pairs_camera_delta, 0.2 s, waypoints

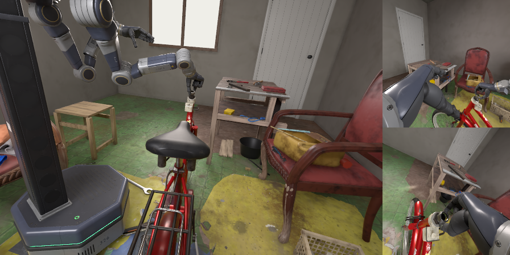R 5 -203 1046, -7 78 62, 59 -47 66, 16, tips 15 26 124, 15 68 125, 6 46 62, -10 42 56, -22 41 51. L -271 -492 1080, 63 77 -6, -72 55 -43, 96, tips 15 12 123, 21 -106 124, 4 -106 125, -13 -107 122, -28 -104 102. Camera 989, 8 -92 -39

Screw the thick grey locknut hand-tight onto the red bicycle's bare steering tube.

R: position x=+0 y=+3 z=+2 rotation rx=+0.0 ry=+0.1 rz=+0.0 grip=-15 thumb thumb_x=+1 thumb_y=+16 thumb_z=-4 index index_x=+2 index_y=-17 index_z=-5 middle middle_x=+0 middle_y=+0 middle_z=+0 ring ring_x=+0 ring_y=+0 ring_z=+0 little little_x=+0 little_y=+0 little_z=+0 | L: position x=+0 y=+0 z=+0 rotation rx=+0.0 ry=+0.0 rz=+0.0
